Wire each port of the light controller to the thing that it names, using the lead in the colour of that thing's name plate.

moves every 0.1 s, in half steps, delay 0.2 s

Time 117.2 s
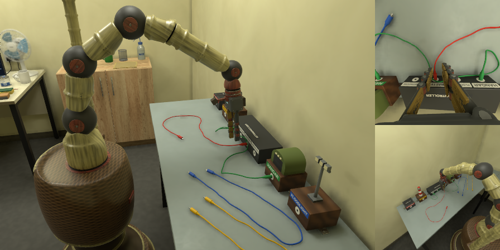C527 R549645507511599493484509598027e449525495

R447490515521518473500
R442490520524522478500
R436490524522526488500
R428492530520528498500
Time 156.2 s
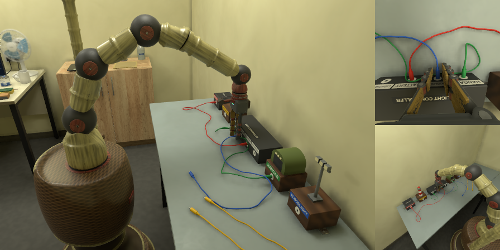C527 R555653523499600502480498598027e463534501

R468458469502490486518
R465464464501484475500
R466474462501480469500
R466482462498476466500
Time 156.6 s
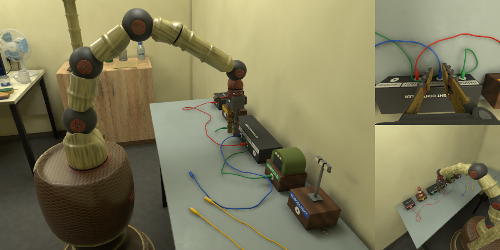C527 R552648520502600503478498597027e455528498

R466486462496472465500
R465490458491468468500
R463490451486464471500
R462490447481462481500
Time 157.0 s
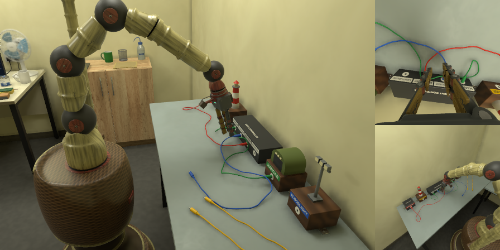C527 R543643511528596505460507591035e435519492

R459490442478460491500
R461492438475458499500
R459496435473456500500
R459496435470456501500
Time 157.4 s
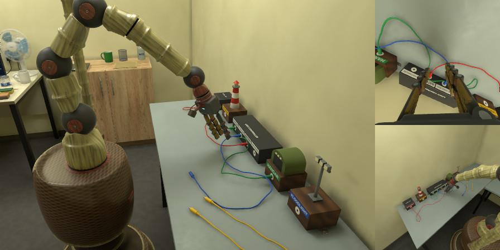C527 R535641499542591504438525574045e421515488

R457496435472456502500
R459496435472456502500
R459498435472456504500
R459498437472456504500
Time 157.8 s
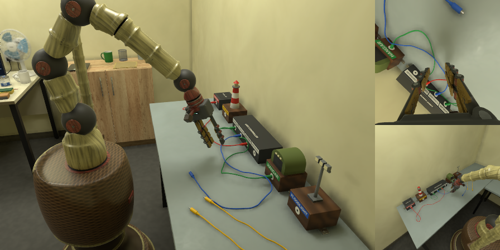C527 R526640485541591500417537543045e413514486

R461500438473456506500
R462500438477458514500
R466502439480460523500
R471502443486462531500
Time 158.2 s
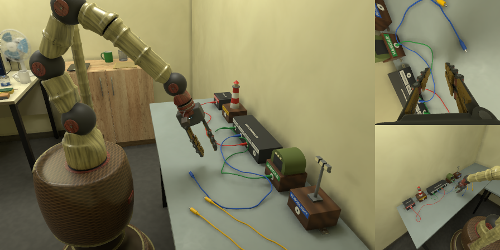C527 R519641474540591497409540509045e407513484

R474506448491464537500
R475510451497468539500
R474516454502472536500
R475526465502480528500
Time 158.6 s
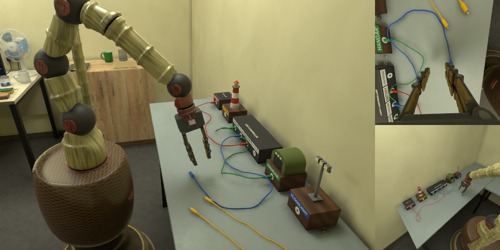C527 R511642460521598496406519473045e413512482

R479532481501488517500
R487528496
R493518502
R494510505500500500500
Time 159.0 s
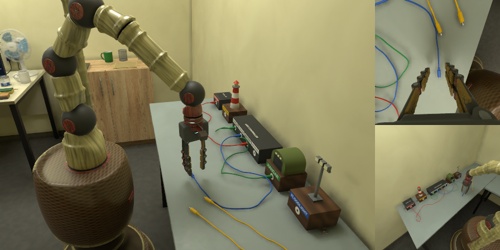C527 R507648453501600500409501458045e424515477

R497506503
hold
hold
R498498499
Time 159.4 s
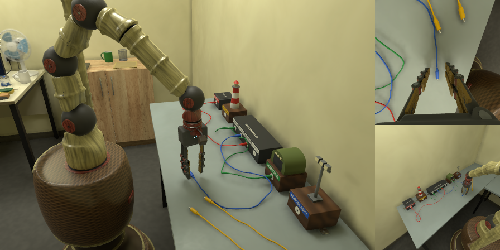C527 R506651454500600500409500458045e426516477

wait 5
R496504505500500500482
R494512513
R494520513
R495524509
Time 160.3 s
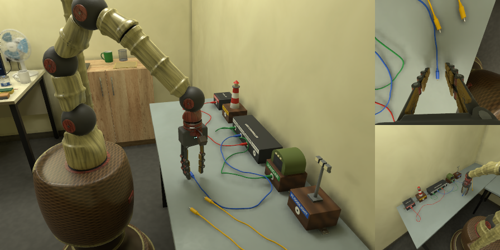C527 R506652454500600500409500458045e426516477

R496520505
R498512501
hold
hold
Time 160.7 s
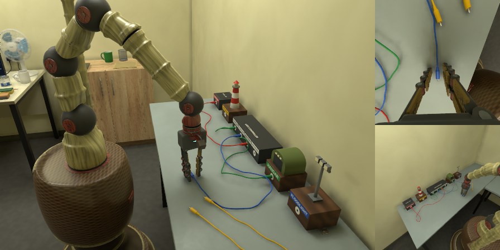C527 R505657456500600500409500458027e428517477

hold
hold
R496500499500502500474
hold
R498498499
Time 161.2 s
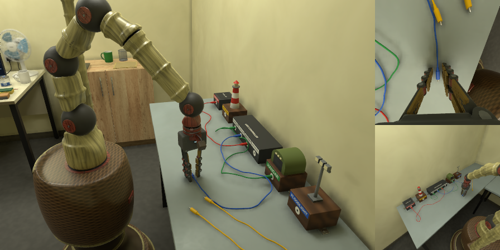C527 R505657456500600500409500458026e429517477

hold
R498498499
hold
hold
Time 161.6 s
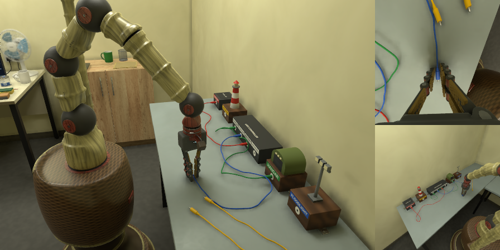C527 R505658456500600500409500458012e429517477

R498498499
hold
R498500499
hold
R498502499
hold
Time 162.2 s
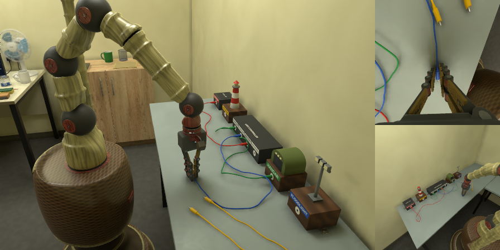C527 R505658456500600500409500458011e429517477

hold
R499488498
R501474496501500498500
R507454492498504493500
R511444485496512486500
R518446476495522475500
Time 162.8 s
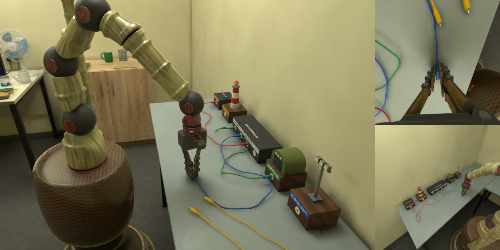C527 R505656456500600500409501458011e427517477

R521456471494530465500
R527466466495534461500
R530474463497538461500
R536480459501540469500
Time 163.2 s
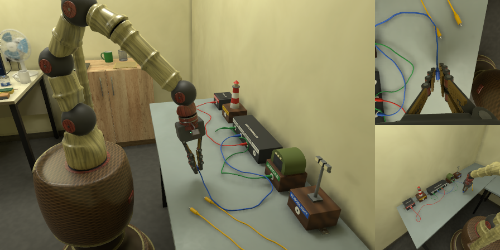C527 R509645451518598495405516473011e416513479

R541482454507542477500
R548484446512548483500
R552488441516552488500
R553490437518552489500
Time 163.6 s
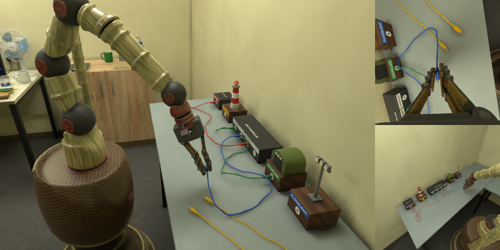C527 R517641442537592487407537502011e412513479

R553492437518552489500
R553496437516552488500
R552500439516552488500
R549502444516548488500
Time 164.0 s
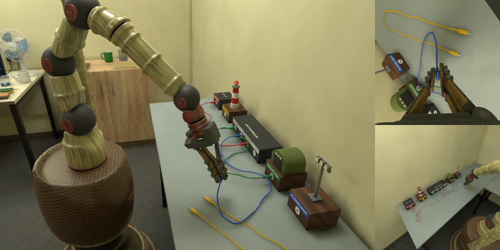C527 R529640429538591484419541542011e423516474

R543504448514544490500
R538506457511538493500
R533508466504534499500
R529510473499530504500
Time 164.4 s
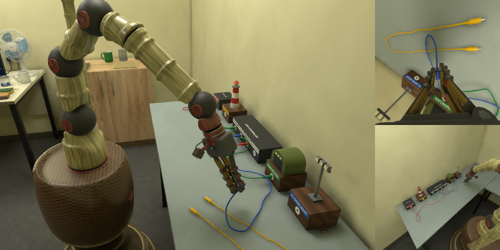C527 R539641417539590482441540570011e434520467

R527510479496528507500
R529512480493530510500
R532516478490534514500
R538526478489532515500
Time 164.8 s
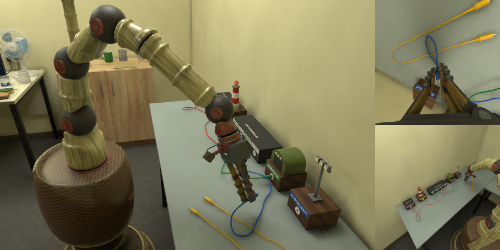C527 R548644410531591474462537585011e444525464

R541530481488528513500
R539528489489520509500
R534520498494510505500
R527510502498504501500
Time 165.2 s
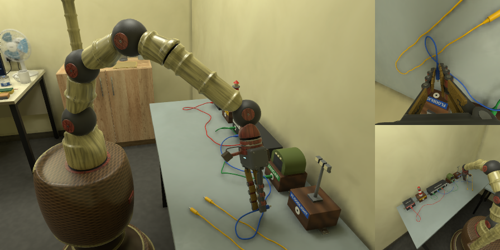C527 R556650405512592462478540589011e459535463

R520502504
R511498504
R506498502501500498500
hold
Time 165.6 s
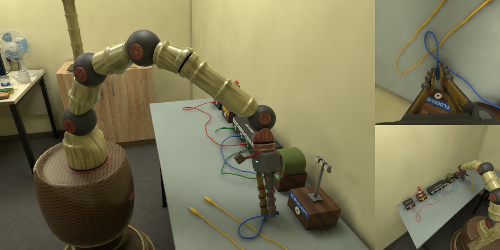C527 R562653404508591458481542589011e467541462

R500496500
hold
hold
hold
hold
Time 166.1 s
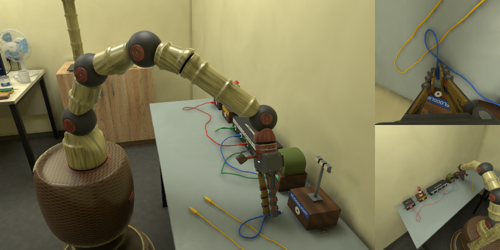C527 R564654405509591459481542589011e468542462

hold
R508496502
R519496506
R533498508
R541498508
R536496507
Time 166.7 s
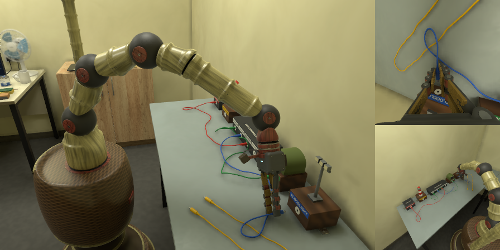C527 R567654405508591459481542589011e469543462

R525496506
R517494505
R511496505
R510496503
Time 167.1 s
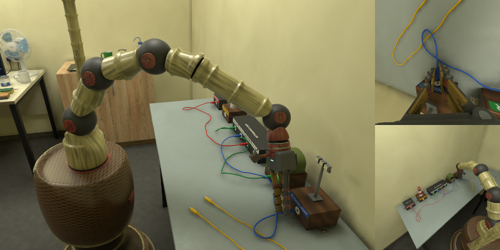C527 R575654407508591459481542589011e475547462

R511494504
R515494505501500496500
R519492506500498494500
R519490506500496494500
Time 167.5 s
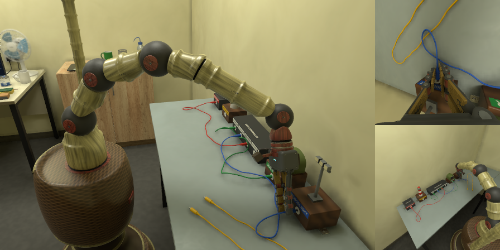C527 R576654407507591458482542589011e477549463

R521488506
R521488506
R515488505500498494500
hold
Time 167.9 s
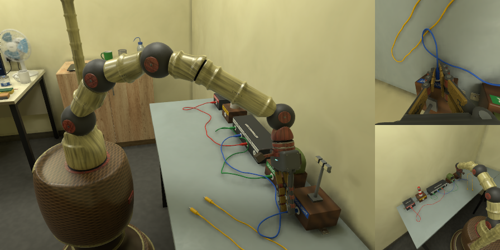C527 R578654407508591459482542589011e478551462

hold
R507492504499498496500
R499496502499500498500
R496496501500500500500
R493498502
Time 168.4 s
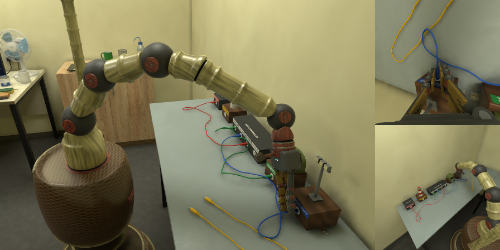C527 R578654407509591459482542589011e478550463

R493498502500500500500
hold
hold
hold
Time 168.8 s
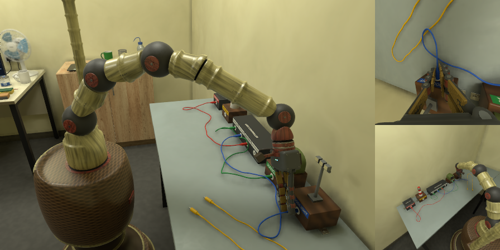C527 R578654407509590458482543589011e477550463

hold
R498496501500500500500
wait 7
R498496501500500500515
hold
hold
hold
hold
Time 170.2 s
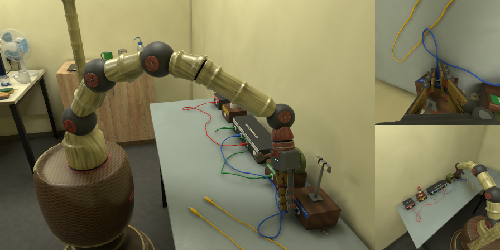C527 R578654407509590458482543589011e477550463

hold
hold
hold
hold
